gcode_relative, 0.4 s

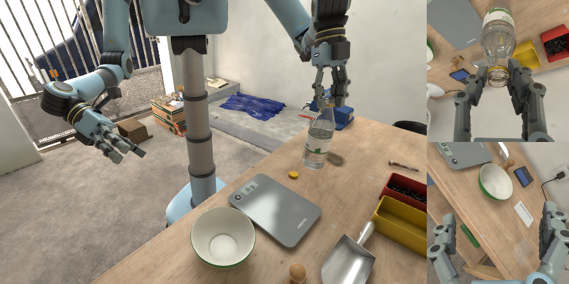R 578 -64 216, 33 81 -50, 79 5 61, 104. L 451 409 281, 34 9 -94, -25 97 1, 27. Camera 971 151 520, -83 -6 -56, -5 100 -4

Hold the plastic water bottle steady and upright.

T1 G91 G1 X7.2 Y20.7 Z0.3 A11.1 B8.9 C-6.9 S104.0
T2 G91 G1 X37.7 Y-62.9 Z3.7 A0.2 B0.2 C-14.0 S21.7
